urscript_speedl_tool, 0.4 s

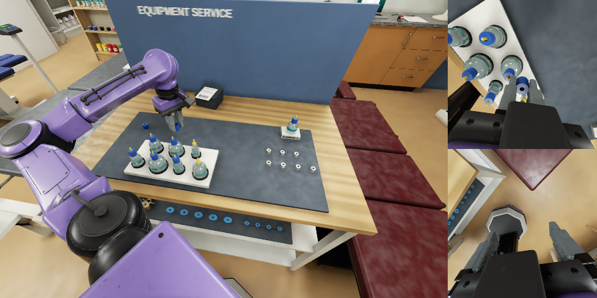R 456 358 -10, 0 100 0, 71 0 -71, 94. L -172 419 497, -1 100 1, 73 0 69, 22. Base. Head 41 48. Camera 571, 0 74 67, 100 0 0

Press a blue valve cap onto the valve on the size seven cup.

speedl(in_tool([0.000, 0.000, 0.000, 0.00, 0.00, 0.00]), a=5) # right
rq_move(0) # right
speedl(in_tool([-0.132, 0.038, -0.004, 0.00, 0.00, 0.11]), a=5) # left
rq_move(222) # left
set_base([0.000, 0.000, 0.000])
set_head([0.00, 0.00])
